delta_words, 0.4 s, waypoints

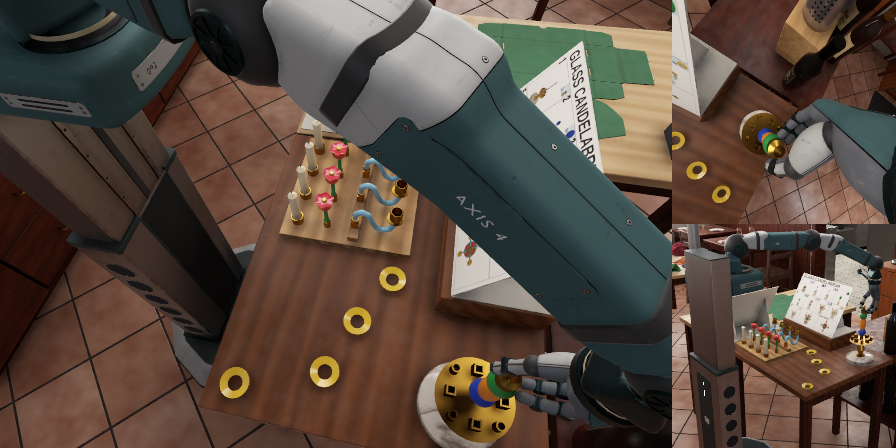R 191 508 84, -55 80 25, 73 60 -33, 37, tips 15 21 124, 21 73 125, 4 73 125. Base. Camera 799, -4 86 52, 100 5 0

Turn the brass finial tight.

R right 1 away 2 ccw 36 open 1t500500500i500499500m500500500 B500500500
